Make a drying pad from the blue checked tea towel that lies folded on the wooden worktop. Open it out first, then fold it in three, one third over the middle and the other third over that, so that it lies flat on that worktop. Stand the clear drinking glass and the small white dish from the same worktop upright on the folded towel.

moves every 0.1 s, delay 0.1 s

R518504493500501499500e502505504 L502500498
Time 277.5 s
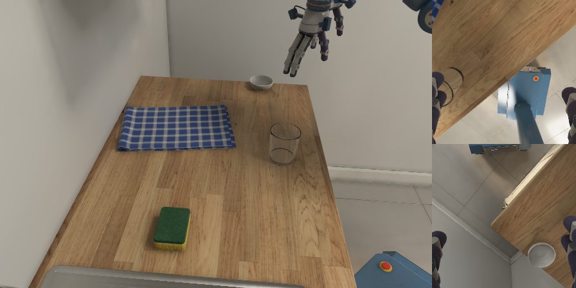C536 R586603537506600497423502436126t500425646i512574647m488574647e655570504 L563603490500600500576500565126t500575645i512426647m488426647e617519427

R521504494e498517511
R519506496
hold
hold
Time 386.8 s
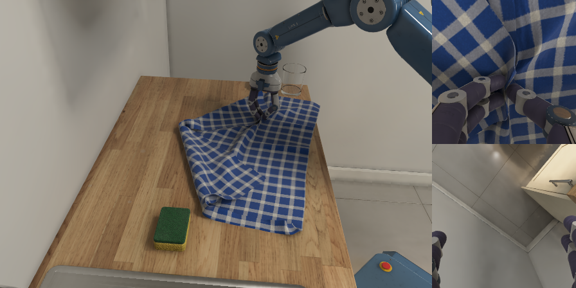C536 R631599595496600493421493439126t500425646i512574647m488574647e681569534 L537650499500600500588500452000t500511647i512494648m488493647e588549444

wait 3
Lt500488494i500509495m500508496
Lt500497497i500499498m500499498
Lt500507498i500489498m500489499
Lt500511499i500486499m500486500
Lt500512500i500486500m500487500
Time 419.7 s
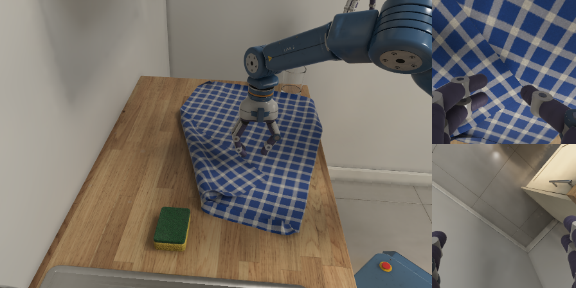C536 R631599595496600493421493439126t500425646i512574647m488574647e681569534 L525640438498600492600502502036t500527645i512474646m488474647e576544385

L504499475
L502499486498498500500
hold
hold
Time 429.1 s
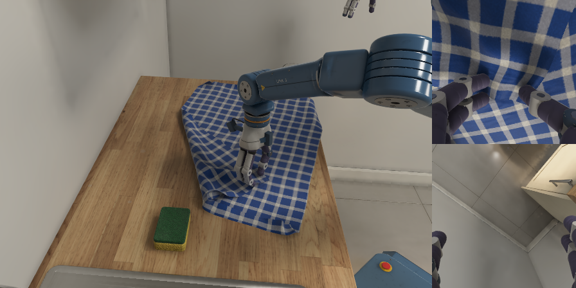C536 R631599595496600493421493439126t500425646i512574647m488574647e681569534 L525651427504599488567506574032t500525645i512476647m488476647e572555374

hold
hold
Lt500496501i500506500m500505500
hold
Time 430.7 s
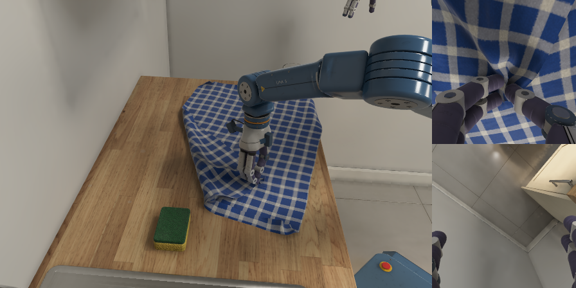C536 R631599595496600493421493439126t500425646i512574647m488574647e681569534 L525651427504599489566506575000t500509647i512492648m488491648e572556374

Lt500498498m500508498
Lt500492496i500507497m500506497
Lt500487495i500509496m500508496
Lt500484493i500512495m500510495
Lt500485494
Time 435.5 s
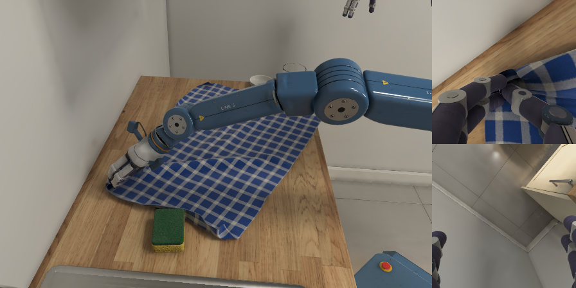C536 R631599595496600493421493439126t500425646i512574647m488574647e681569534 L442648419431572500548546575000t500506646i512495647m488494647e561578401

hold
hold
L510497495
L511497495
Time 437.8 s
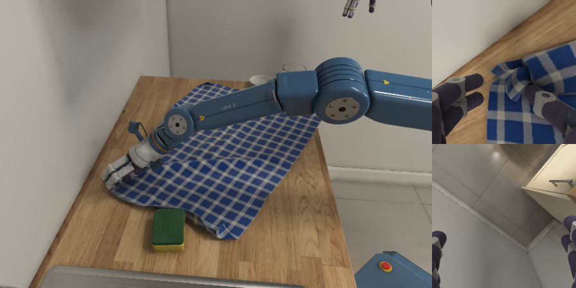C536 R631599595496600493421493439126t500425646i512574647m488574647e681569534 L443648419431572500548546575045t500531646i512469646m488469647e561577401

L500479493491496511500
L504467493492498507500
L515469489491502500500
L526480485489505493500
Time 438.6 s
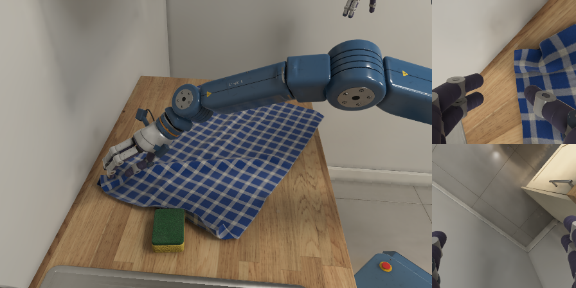C536 R631599595496600493421493439126t500425646i512574647m488574647e681569534 L448636413430570487553563557045t500531646i512469646m488469647e564566394

L531496484490509487500
L530497484491509486500
L530497484491510486500
L529498484491510486500
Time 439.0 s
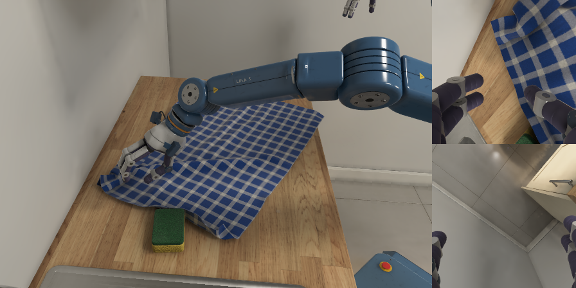C536 R631599595496600493421493439126t500425646i512574647m488574647e681569534 L458636409442580486571558539045t500531646i512469646m488469647e566562386

L530497483492510486500
L530497483492510486500
L530497483493510486500
L530497483493510486500
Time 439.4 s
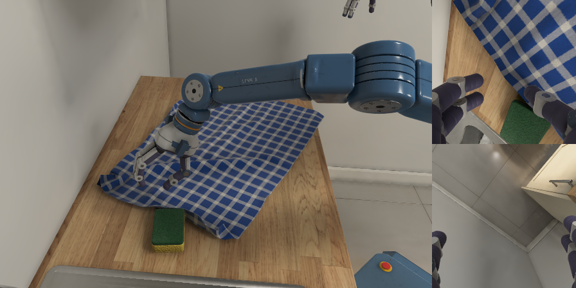C536 R631599595496600493421493439126t500425646i512574647m488574647e681569534 L468636404456588484586547521045t500531646i512469646m488469647e568560379

L530497483494511486500
L529498483494511486500
L529498483494511486500
L530497484493511486500
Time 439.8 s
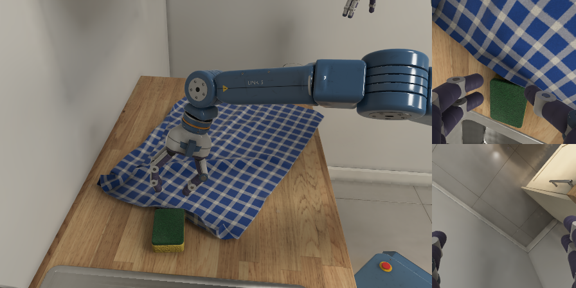C536 R631599595496600493421493439126t500425646i512574647m488574647e681569534 L479635400470594482595531502045t500531646i512469646m488469647e570561373

L528497484492510487500
L527497485492510489500
L523498486493508491500
L520498487495506493500
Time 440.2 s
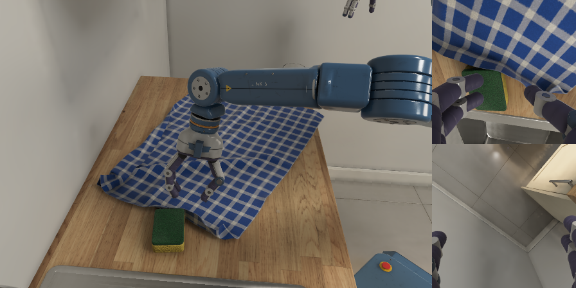C536 R631599595496600493421493439126t500425646i512574647m488574647e681569534 L488635396483596476598513484045t500531646i512469646m488469647e571561370

L514498490497503495500
hold
hold
hold
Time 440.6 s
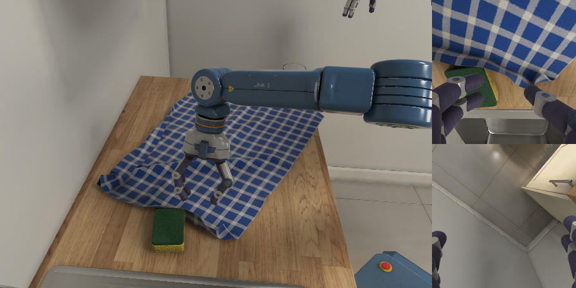C536 R631599595496600493421493439126t500425646i512574647m488574647e681569534 L492635394489596473597505478045t500531646i512469646m488469647e572561368

hold
hold
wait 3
L504499502502496500500t500511500i500489500m500490500
L502501510505492499500t500515500i500485500m500485500
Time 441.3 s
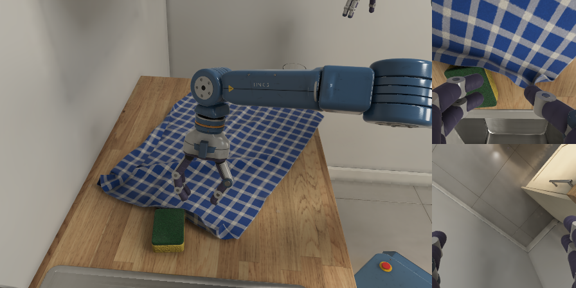C536 R631599595496600493421493439126t500425646i512574647m488574647e681569534 L492635394489596473597505478045t500531646i512469646m488469647e572561368

L501502518506488498500m500487500
L500503524505485497500
L499504528504483497500
L499505529502484497500
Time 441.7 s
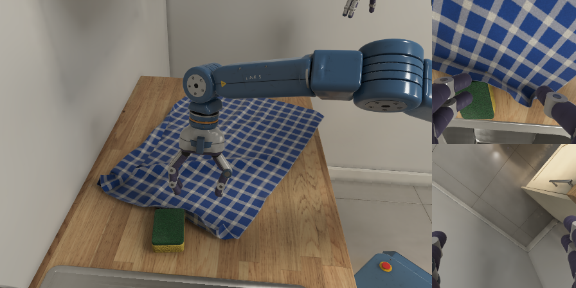C536 R631599595496600494421493439126t500425646i512574647m488574647e681569534 L491636402495597478600504493073t500546646i512456646m488456647e569558380

L501504524501487499500
L502502518501489501500
L504500507
hold
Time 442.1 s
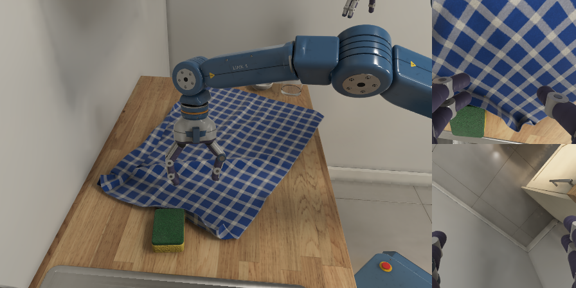C536 R631599595496600493421493439126t500425646i512574647m488574647e681569534 L489639414501598479599502513074t500546646i512455646m488455647e566561396

hold
L505498494500499500500
hold
hold
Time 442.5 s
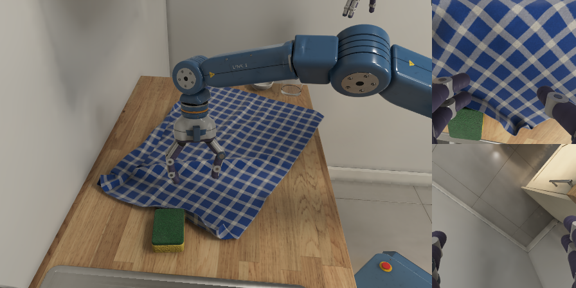C536 R631599595496600493421493439126t500425646i512574647m488574647e681569534 L489639415501598480599502515074t500546646i512455646m488455647e565561397

L505508495
L505518495
L505524495
L505522495
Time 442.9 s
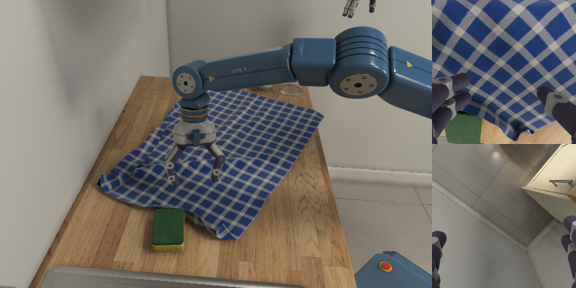C536 R632599595496600493421493439126t500425646i512574647m488574647e681569534 L489643415501598480599502515074t500546646i512455646m488455647e565563398

L505517495
L505511495
L505504495
hold
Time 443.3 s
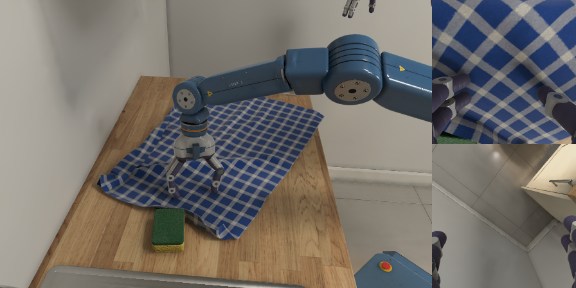C536 R631599595496600493421493439126t500425646i512574647m488574647e681569534 L489651415501598480599502515074t500546646i512455646m488455647e563566399

hold
Li500500501
L506499495
L511499493500498500500
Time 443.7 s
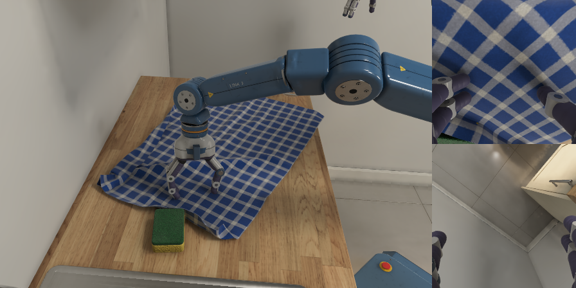C536 R632599595496600493421493439126t500425646i512574647m488574647e681569534 L489651415500598480599502515074t500546646i512455646m488455647e563566399

L517500490499496500500
L522500488499495499500
L523500487500495499500t500501500i500502500
L523500487500495499500i500503500
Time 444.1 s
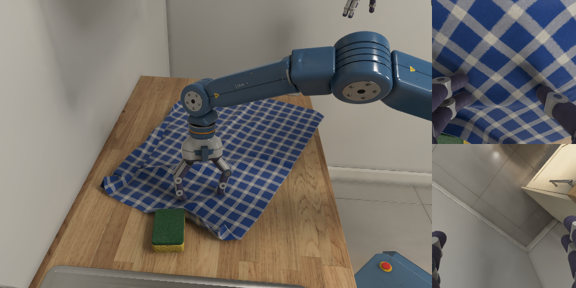C536 R632599595496600493421493439126t500425646i512574647m488574647e681569534 L494651413501598480598503519075t500545645i512452647m488455647e565563394

L523500486499495499500t500502500i500504500
L523500487499494499500
L523500487499494499500
L524500486499495499500i500503500
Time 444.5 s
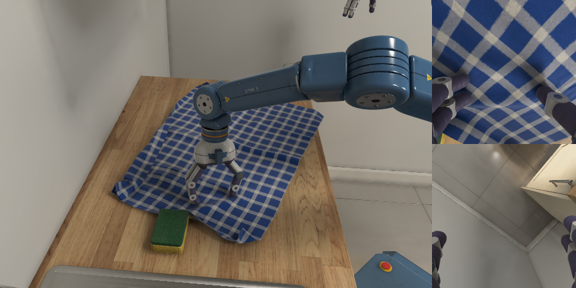C536 R632599595496600493421493439126t500425646i512574647m488574647e681569534 L501651411502598481597503525074t500546645i512454646m488455647e567560383

L524500486499495499500t500503500
L524500486499495498500
L524499485499495498500
L523499486500495499500i500502501
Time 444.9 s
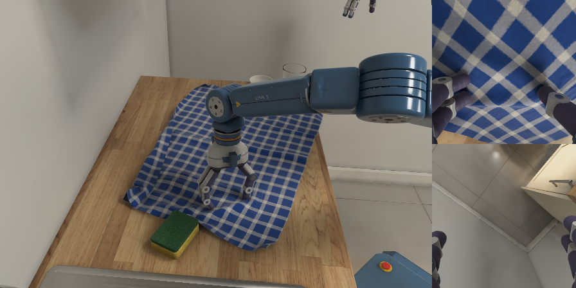C536 R632599595496600493421493439126t500425646i512574647m488574647e681569534 L509651408504598480595503531075t500547645i512454646m488455647e570562373

L521499486500496499500
L516499487
L511498489
L507491491499499498500t500499500
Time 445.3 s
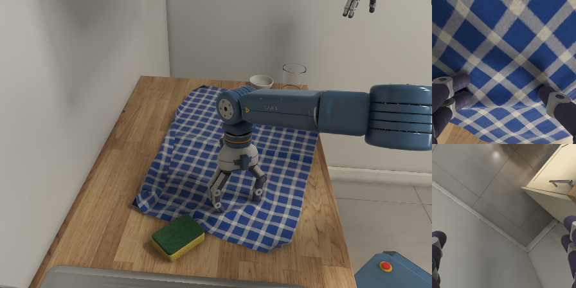C536 R632599595496600493421493439126t500425646i512574647m488574647e681569534 L514651406504598481594503534076t500548645i512455647m488455647e572568363

L506483492
L506475492i500501500
L507473492t500499500i500499500
L507481492
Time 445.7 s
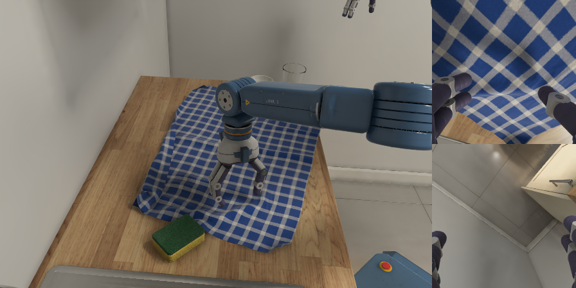C536 R631599595496600493421493439126t500425646i512574647m488574647e681569534 L514645406505598480594502535074t500547645i512456647m488455647e572566362

Li500498499
L505498492
hold
hold
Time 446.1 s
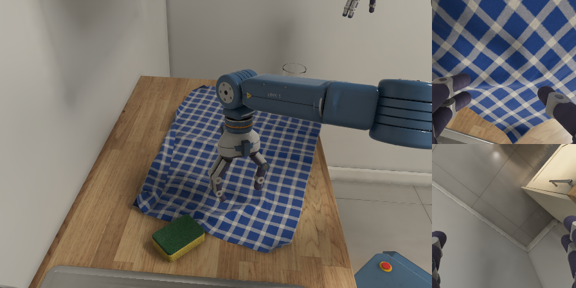C536 R631599595496600493421493439126t500425646i512574647m488574647e681569534 L514642406505598480594502535075t500547645i512455646m488455647e573565362

hold
L505492502500501499500t500509500i500491500m500491500
L503487510500504499500
L499487507500509498500m500492500
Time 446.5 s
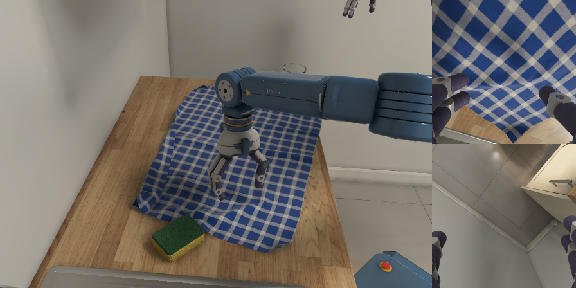C536 R631599595496600494421493439126t500425646i512574647m488574647e681569534 L514640408505598480594502534083t500551646i512450646m488451647e573563363

L494491496500514496500i500497500
L490494484500516496500
L488497478500517496500
L489498477501517496500
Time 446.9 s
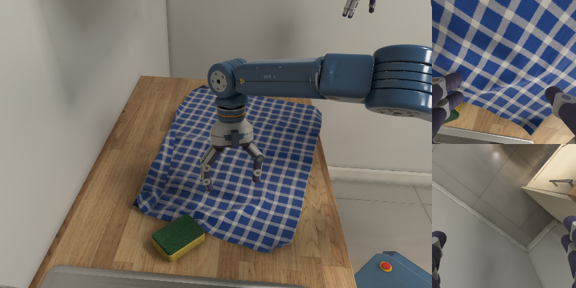C536 R631599595496600493421493439126t500425646i512574647m488574647e681569534 L509637408505598479599498514093t500556645i512446646m488446647e572558371

L489497478501518496500
L489497479501518496500
L489497479501517496500
L489497478501517497500
